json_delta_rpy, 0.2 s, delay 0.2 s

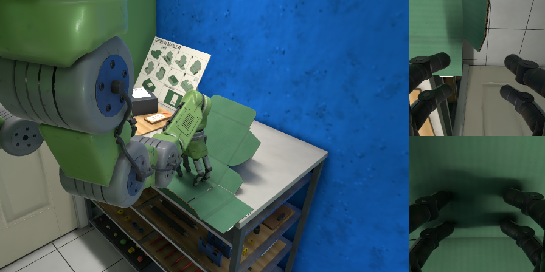R 565 -37 838, 1 0 -100, 16 99 0, 52, tips 18 -34 146, 18 34 146, -18 33 147, -18 -34 146. L 475 213 915, 3 17 -99, -99 16 0, 53, tips 18 35 147, 18 -34 146, -18 -34 146, -18 34 147. Base. Camera -123 -512 1459, 74 47 -49, 56 -82 6

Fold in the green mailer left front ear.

{"right": {"grip": 0.48, "ring": {"ring_x": 0.0, "ring_y": -0.8, "ring_z": -0.9}}, "left": {"position": {"x": 12.1, "y": -2.9, "z": -28.1}, "rotation": {"roll": 0.0, "pitch": -0.1, "yaw": 0.5}}}
